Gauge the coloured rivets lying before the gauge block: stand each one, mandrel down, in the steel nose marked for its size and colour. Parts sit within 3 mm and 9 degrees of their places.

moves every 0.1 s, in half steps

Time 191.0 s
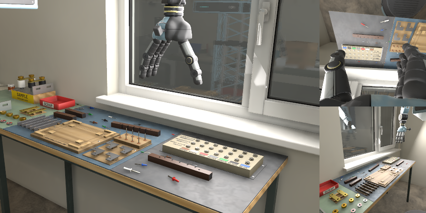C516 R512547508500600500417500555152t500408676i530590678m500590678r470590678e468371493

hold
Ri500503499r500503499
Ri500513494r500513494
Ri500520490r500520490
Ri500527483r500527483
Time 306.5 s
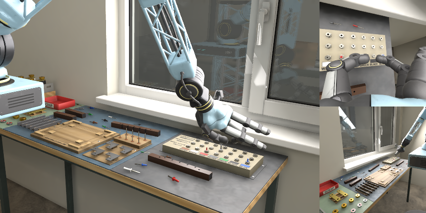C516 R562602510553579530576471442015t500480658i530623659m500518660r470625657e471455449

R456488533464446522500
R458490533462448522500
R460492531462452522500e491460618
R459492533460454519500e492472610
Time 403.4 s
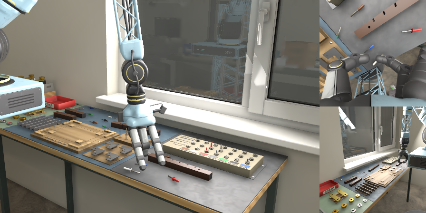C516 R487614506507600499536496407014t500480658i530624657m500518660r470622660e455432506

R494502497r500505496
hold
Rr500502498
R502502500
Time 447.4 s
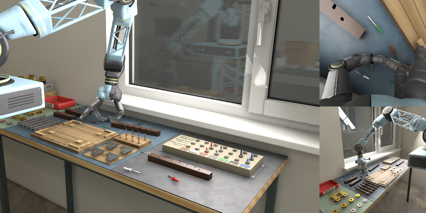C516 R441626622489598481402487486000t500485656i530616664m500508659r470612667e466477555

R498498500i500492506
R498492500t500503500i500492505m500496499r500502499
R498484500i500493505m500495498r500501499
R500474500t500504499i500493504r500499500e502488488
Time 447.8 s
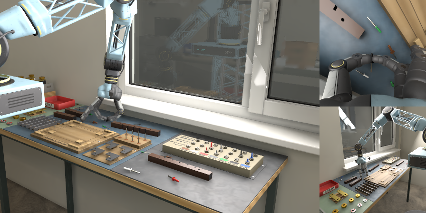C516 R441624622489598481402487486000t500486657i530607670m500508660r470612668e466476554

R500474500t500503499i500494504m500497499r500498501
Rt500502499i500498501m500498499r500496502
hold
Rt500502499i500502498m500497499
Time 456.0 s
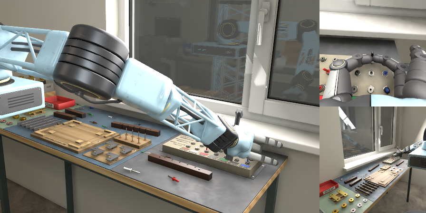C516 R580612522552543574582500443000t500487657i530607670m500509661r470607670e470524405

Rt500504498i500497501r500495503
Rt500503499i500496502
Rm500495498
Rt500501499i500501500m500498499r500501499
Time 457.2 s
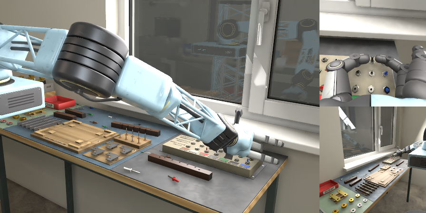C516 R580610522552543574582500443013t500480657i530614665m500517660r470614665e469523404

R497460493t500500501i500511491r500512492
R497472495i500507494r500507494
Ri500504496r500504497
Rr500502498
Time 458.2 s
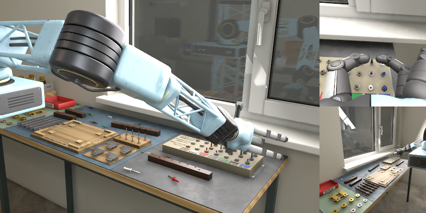C516 R580605521552543574582500443014t500480658i530625657m500518660r470624657e468518404

hold
hold
R479492494494492499500
R455486490484482499500
R430480496475474502500e503376531
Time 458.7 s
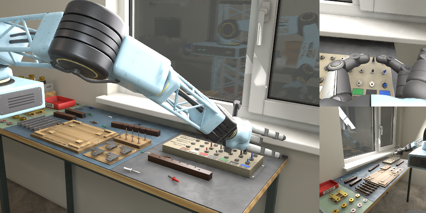C516 R577605520550545574584498445014t500480658i530625657m500518660r470624657e468511404

R413482511473468505500e504366545
R398486524470462507500e506366560
R388486535466458508500e509366577
R385488542464456510500e509372589
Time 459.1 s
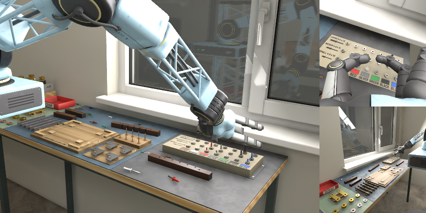C516 R559602522532560574594492466014t500480658i530625657m500518660r470624657e468486414

R384490548461456511500e510380601
R385492551461458513500e513382622
R389494553461460511500
R391494556461458511500e506398647
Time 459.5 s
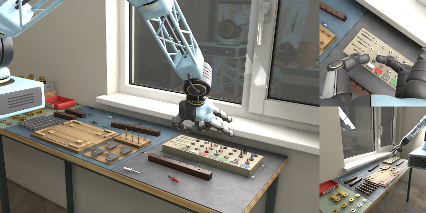C516 R535601532508578562600493496014t500480658i530625657m500518660r470624657e470463435

R386494561459456511500e504420639
R383494564457454511500e503440629
R380496570456454508500e507456621
R381498572455452504500e509474617
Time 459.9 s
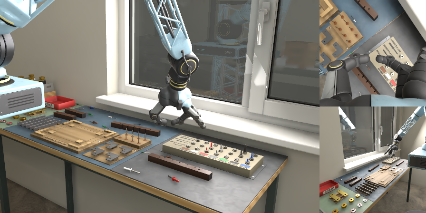C516 R509600545486593534595504529014t500480658i530625657m500518660r470624657e471451460

R381500576455450502500e516490615
R385502577454450498500e522508614
R388504580454448494500e531528613
R396504581455448490500e536544618
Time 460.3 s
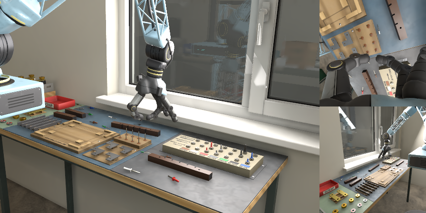C516 R486601559481598499581516557014t500480658i530625657m500518660r470624657e474451482

R404506582458450484500e536556626
R415508580461454481500e531564634
R432512575465458478500e526570629
R452512567471464479500e510560624
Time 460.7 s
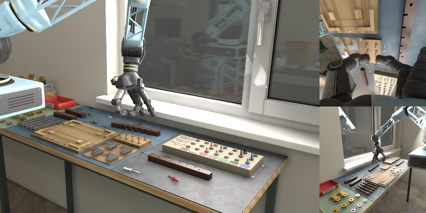C516 R469602574498595469562525574014t500480658i530625657m500518660r470624657e481463506

R476512553479474480500e490530612
R493510537486484485500e481508586
R501504518494492491500e486500546
hold
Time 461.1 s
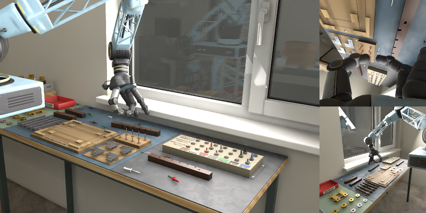C516 R466604582513590459555528579014t500480658i530625657m500518660r470624657e478467524

R500500498
hold
hold
R499508496
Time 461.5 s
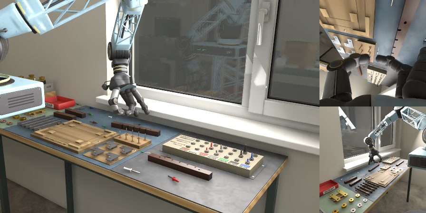C516 R467604582513590459555527579014t500480658i530625657m500518660r470624657e478467524

R498520489
R497530485
R499532486
R503530492
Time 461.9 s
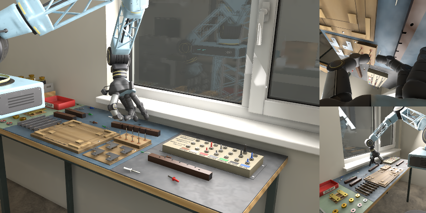C516 R466610579513590459555527579014t500480658i530625657m500518660r470624657e479469524

R510530500e511526504
R511528504
R509522506
R505516505
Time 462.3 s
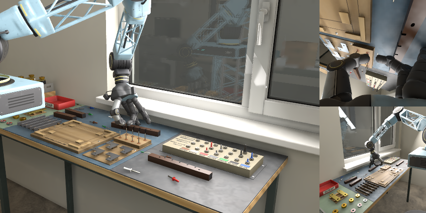C516 R468615580513590459555528579014t500480658i530625657m500518660r470624657e481474526

R504514503
R502510500
hold
hold
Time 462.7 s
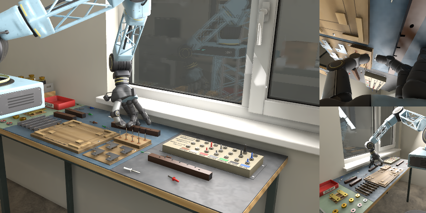C516 R469616580514591461555526579014t500480658i530625657m500518660r470624657e481475526

hold
R500484498
R504470501e495488493
R516472515e498496498
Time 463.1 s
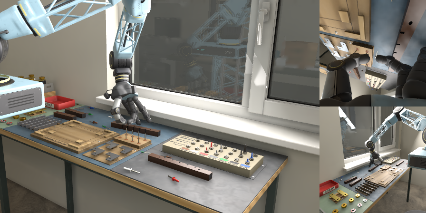C516 R469613580514591460555527579014t500480658i530625657m500518660r470624657e481473525

R528490525
R522508522
R509518508
R500516500
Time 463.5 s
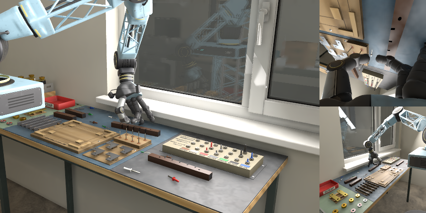C516 R473614584513590459555528579014t500480658i530625657m500518660r470624657e481475527

R498510502
R483504503
R467500504e496502513
R460500507e495502515
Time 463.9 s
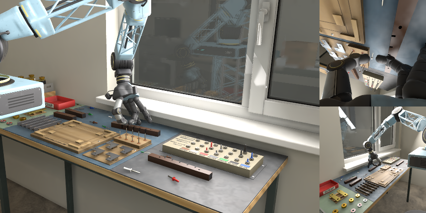C516 R468615584513590459555527579014t500480658i530625657m500518660r470624657e481476528

R460500507e495502515
R462500505
R460498505
R462498505
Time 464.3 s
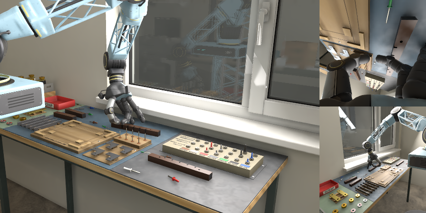C516 R461615585514590460555527579014t500480658i530625657m500518660r470624657e479475532

R462500507
R462500505e495504515
R462500505
R462500505
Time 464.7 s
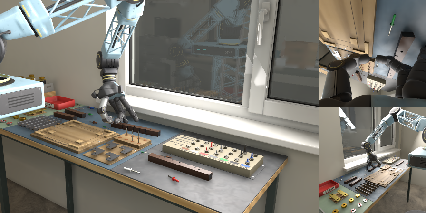C516 R453615587513590459555527579014t500480658i530625657m500518660r470624657e478475535

R462500505
R462500505
R462500505e493506517
R462500505
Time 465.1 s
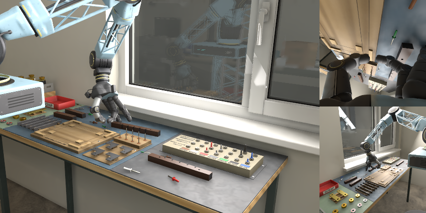C516 R445615588513590459555527579014t500480658i530625657m500518660r470624657e476475539

R462500505
R462498507
R462500507
R462500505e493506519
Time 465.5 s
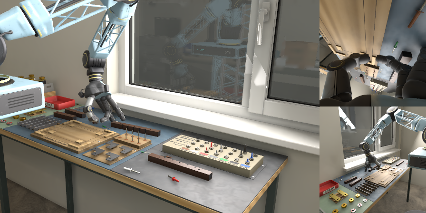C516 R438615589514590459555527579014t500480658i530625657m500518660r470624657e473475543

R465500504e495508515
R477496502
R490492500
R494486497
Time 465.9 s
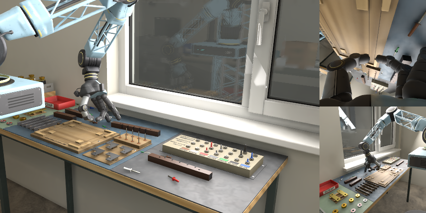C516 R434614590513590459555527579014t500480658i530625657m500518660r470624657e472476545

R491480494
R490472498
R491466503
R491464504e494480491
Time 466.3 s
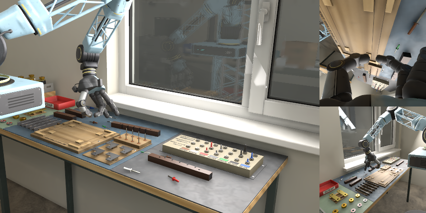C516 R432608590513591460555527579014t500480658i530625657m500518660r470624657e471471544

R491466504e496484491
R494478501
hold
R500500500
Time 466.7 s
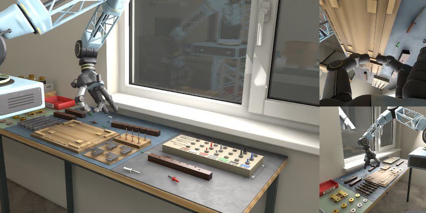C516 R431605590513590460555527579014t500480658i530625657m500518660r470624657e470469543

hold
hold
R498496500497490506500
R496494501496476509500
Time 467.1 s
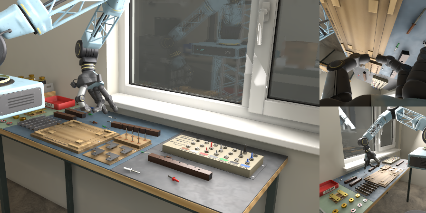C516 R430604590513590459551530581014t500480658i530625657m500518660r470624657e470469543

R495494505493464515500e508514501
R495494507492456521500
R494496513491448527500e519530497
R495498515491442529500e521536498
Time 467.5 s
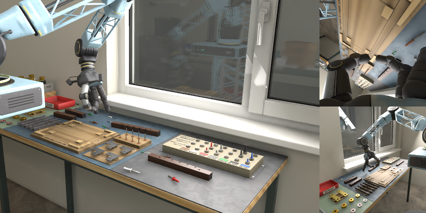C516 R429603592513590459517539590014t500480658i530625657m500518660r470624657e473473542

R494502521492440531500e520540500
R496504522492442531500e520540500
R494504523494442532500e520542500
R496506524496440532500e521544498
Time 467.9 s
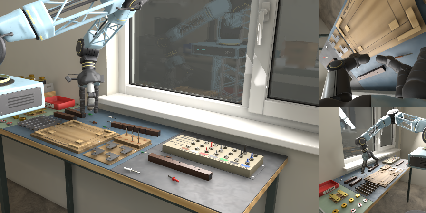C516 R428604596510591459470542586014t500480658i530625657m500518660r470624657e477481542

R495508526496440532500e518544499
R495508526498440532500e516544501
R495508528498440532500e516544501
R495510526500440533500e514544500
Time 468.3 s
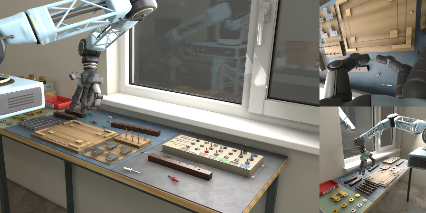C516 R427605602506592461429531563014t500480658i530625657m500518660r470624657e480490542

R495512526501440531500e514546500
R497512528503440531500e512544500
R495512528503440529500e513540498
R497510526503440529500e510542500
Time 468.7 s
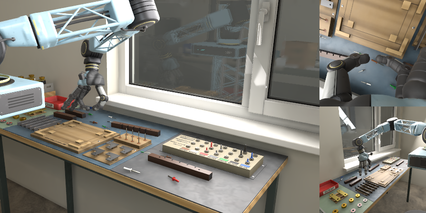C516 R426608607502593464405512527014t500480658i530625657m500518660r470624657e483499542

R495512526505438527500e508542503
R495514526505438527500e508542501
R495514526506438525500e508540499
R497514526508438526500e506540501
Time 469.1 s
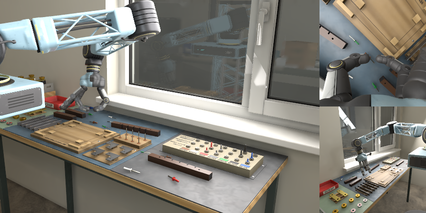C516 R425611613499594467402493484014t500480658i530625657m500518660r470624657e485508543

R497514526508438526500e506536499
R498516522508436524500e504536501
R496518522508436524500e504540501
R496518520508438522500e504536499
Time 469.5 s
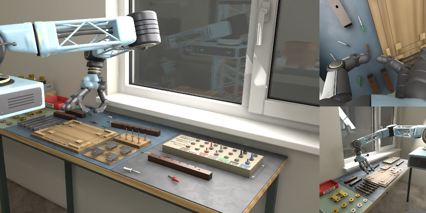C516 R425614617496595471421479443014t500480658i530625657m500518660r470624657e486516543

R497516516509444520500e502530500
R498516512507450516500e502526498
R499512508506462513500
R499510504504472509500
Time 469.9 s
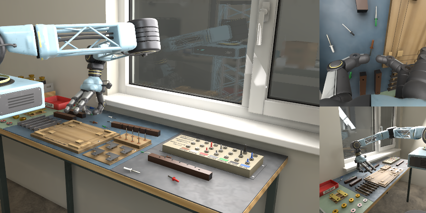C516 R424617620494596473446475420014t500480658i530625657m500518660r470624657e486521543

hold
R500502500
R500500500500500500500
hold
hold
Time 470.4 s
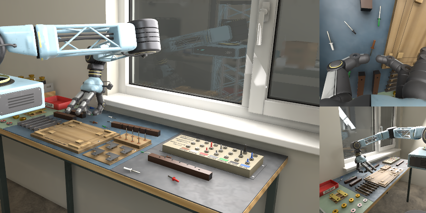C516 R424617620494596474450475417014t500480658i530625657m500518660r470624657e486522542

R510504488
R523510474500502500500
R531512465e520506459
R526512466500502500500e517508462
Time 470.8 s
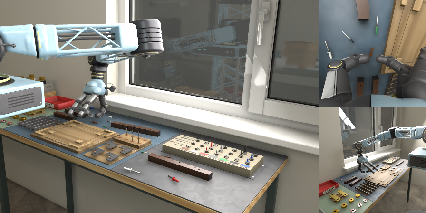C516 R429619615494596474449475418014t500480658i530625657m500518660r470624657e489522538

R516520480500502500500e510512477
R505528493e505516497
R500524500
R500520500
